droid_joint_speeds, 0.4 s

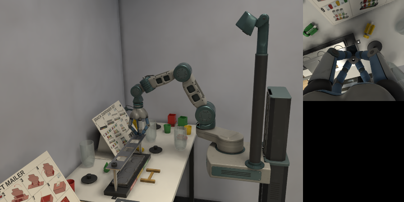R joints 31 -35 21 99 0 60 157, 596 -61 175, 0 0 -100, -90 -44 0, 21, tips 0 -21 156, 20 0 157, 0 20 157, -20 0 157. Torso joints 583. Base. Camera 28 1516 851, 28 -92 -28, -96 -28 -4

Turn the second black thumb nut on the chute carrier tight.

[0.00, 0.00, 0.00, 0.00, 0.00, 0.00, 0.00, 0.80, 0.000, -0.061, 0.022, 0.087, 0.000, 0.044, 0.000, 0.084, 0.042, -0.085, 0.000, 0.042, 0.000, 0.000, 0.000, 0.000]
